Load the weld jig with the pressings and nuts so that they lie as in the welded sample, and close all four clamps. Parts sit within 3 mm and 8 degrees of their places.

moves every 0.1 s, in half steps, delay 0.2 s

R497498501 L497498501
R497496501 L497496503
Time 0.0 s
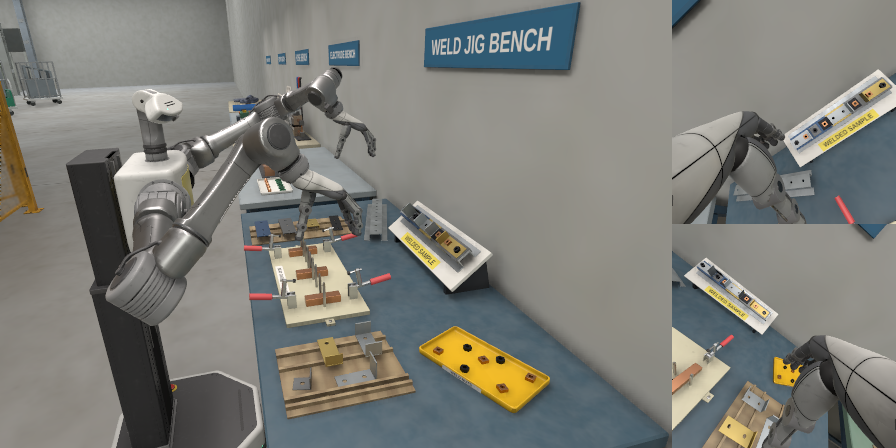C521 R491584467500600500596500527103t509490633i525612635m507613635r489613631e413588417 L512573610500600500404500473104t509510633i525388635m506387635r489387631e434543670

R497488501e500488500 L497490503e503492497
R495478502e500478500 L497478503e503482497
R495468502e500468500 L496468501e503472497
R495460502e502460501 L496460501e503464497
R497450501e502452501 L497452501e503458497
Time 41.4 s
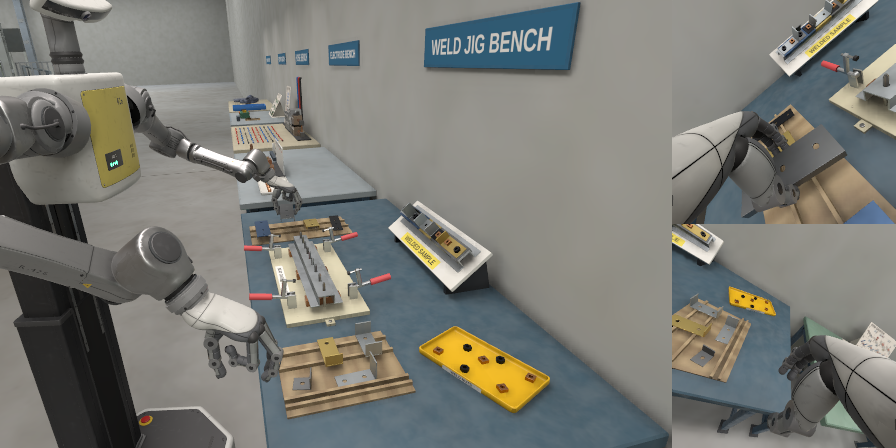C521 R458614393500600500600500495058t513514634i525588636m506588636r489544571e364520359 L446635653500600501401500489048t513482634i526418635m507418635r489454561e335566659

L521472412497558501500t503462489
L521480412497558501500t503463489
L523484413498560499500t503463489
L523488413498560499500t503463489i498518496
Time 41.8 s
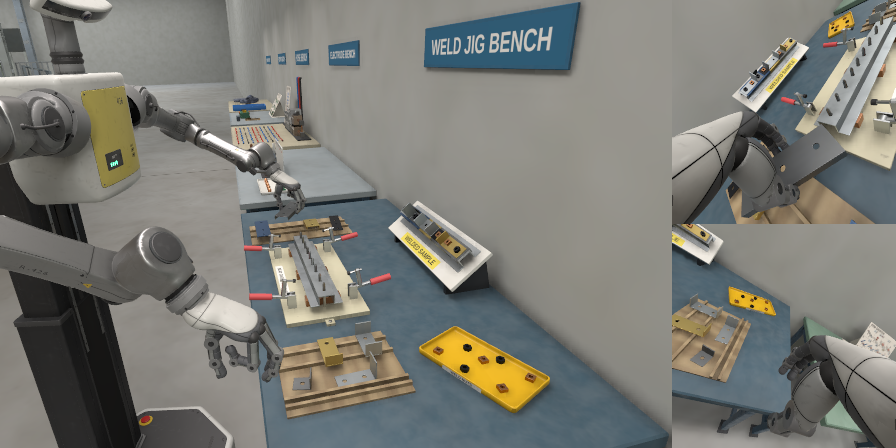C521 R458614393500600500600500495058t513514634i525588636m506588636r489544571e364520359 L451629635499600501405499530048t513482634i526418635m507418635r489454561e345552665

L523492413497560501500t503463489
L524496411497560501500t503464489
L524496411498558499500t503464489
L524498411498558499500t503464489
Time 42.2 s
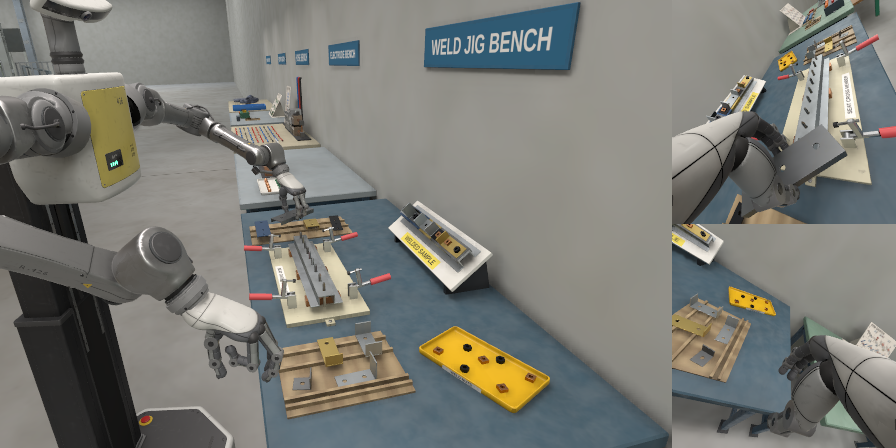C521 R458614393500600500600500495058t513514634i525588636m506588636r489544571e364520359 L456628617499600501426499567048t513482634i526418635m507418635r489454561e360547666

L522500410497560501500t503464489
L524502411497560501500t503464490
L524502411498560499500t503464490
L526502411500558500500t503464490
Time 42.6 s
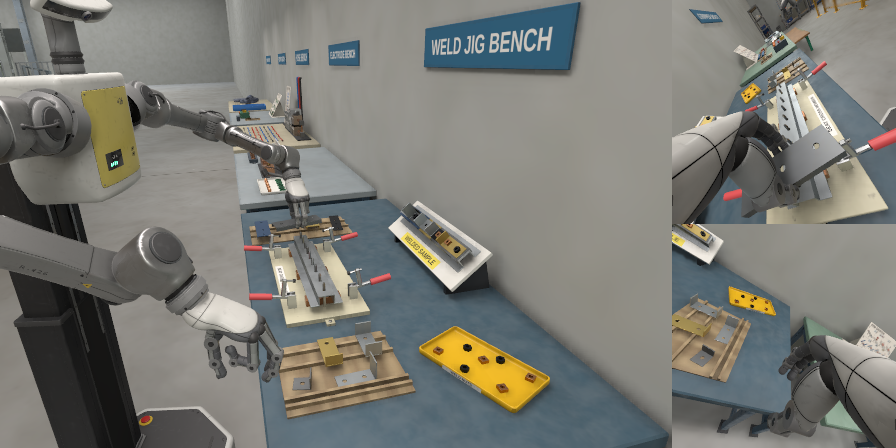C521 R458614393500600500600500495058t513514634i525588636m506588636r489544571e364520359 L461628599499600500461500592048t513481634i526418635m507417635r489454561e376552661

L523502413500558500500t503464490m499518494
L523502413499558502500t503465490
L523502413500558500500t503465490i499517496
L523502413500558500500t503465491
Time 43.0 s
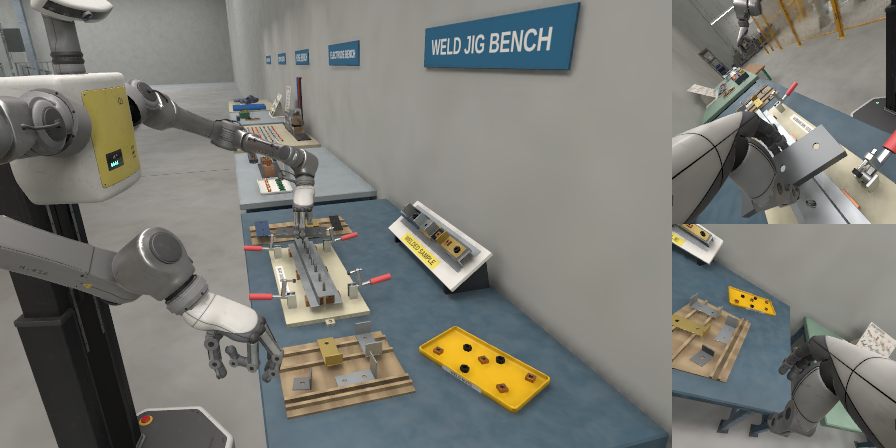C521 R458614393500600500600500495058t513514634i525588636m506588636r489544571e364519359 L466630580499600500503500600048t513482634i526418635m507417635r489454561e395560650

L523502413500558500500t502465491m499518495
L524502415500556500500t503465491i498517497
L523502415502558501500t503465490
L523502415502558501500t503464490
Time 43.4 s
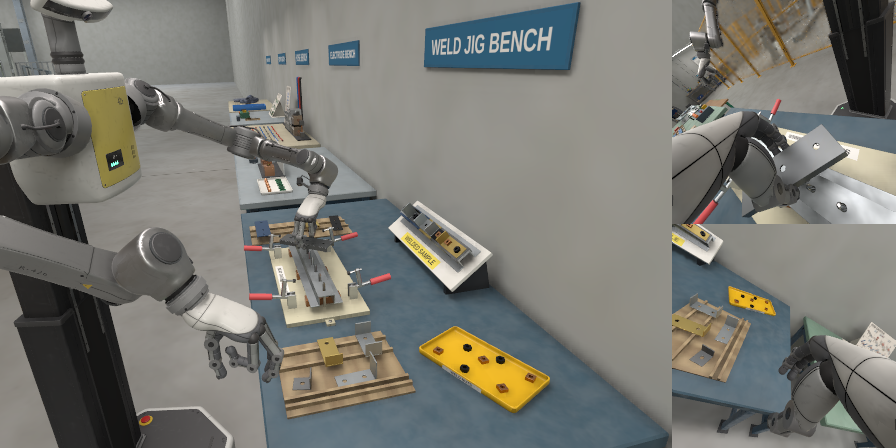C521 R458614392500600500600500495058t513514634i525588636m506588636r489544571e364519359 L472631561499600500544501590048t513482634i526418635m507418635r489454561e414564633

L525502413501558498500t503465491
L524502415501556498500t503465490
L522502416501556498500t503465490
L520504422501554498500t503465490
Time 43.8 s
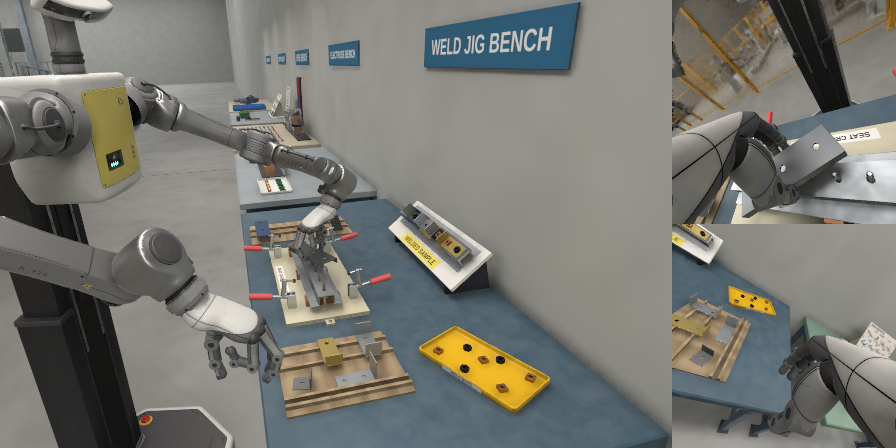C521 R458614392500600500600500495058t513514634i525588636m506588636r489544571e364519359 L477633543499600501577501563048t513482634i526418635m507418636r489454561e430564609

L518508434501546498500t503464490
L514512450503534499500t503464490
L506516470503522499500t503465490
L500514487501512498500t503465490
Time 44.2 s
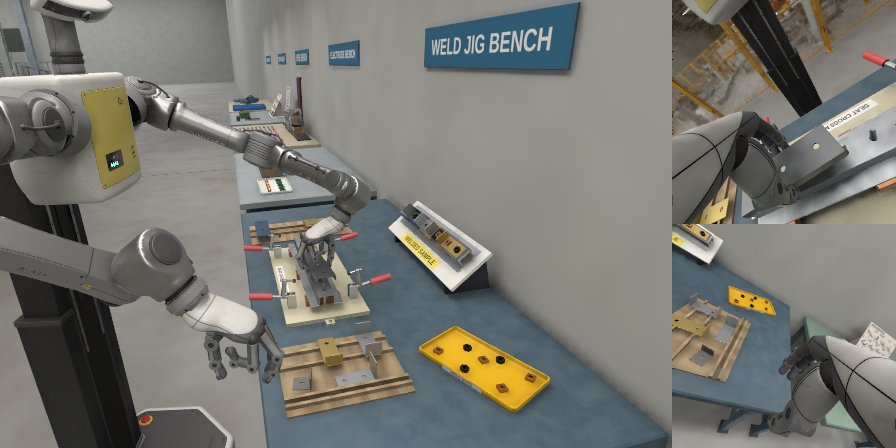C521 R458614392500600500600500495058t513514634i525588636m506588636r489544571e364519359 L482635527499600501595501531048t513482634i526418635m507418636r489454561e439562581

Lt503465490
L497498501t503465490
Lt503465490
Lt503465490
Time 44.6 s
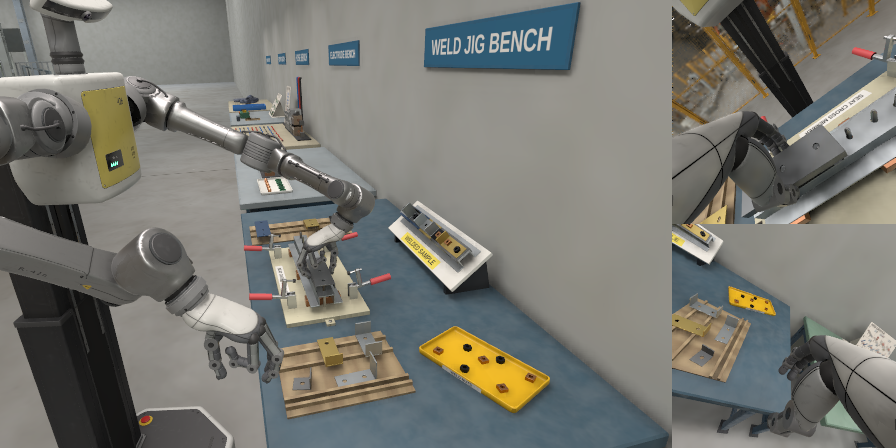C521 R458614392500600500600500495058t513514634i525588636m506588636r489544571e364519359 L483638524499600502597500524048t513482634i526418635m507418636r489454561e439561570

Lt503465490
Lt503465490
Lt503465490
L496496505t503465490
